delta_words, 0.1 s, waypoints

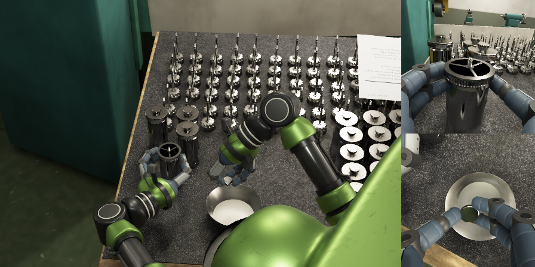R 46 1040 972, -19 97 14, 88 10 46, 13, tips 0 -16 145, 12 13 146, -12 15 147. L -92 1054 1058, 19 2 98, 98 0 -19, 45, tips 0 31 145, 12 -32 146, -12 -30 146. Camera 1157, -1 68 73, 100 1 0

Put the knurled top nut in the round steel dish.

R right 10 down 76 near 5 tipaway 1 cw 6 tipleft 2 close 12t500508498i500495498m500490496 L down 6 away 1 close 14t500474493i500522494m500522493
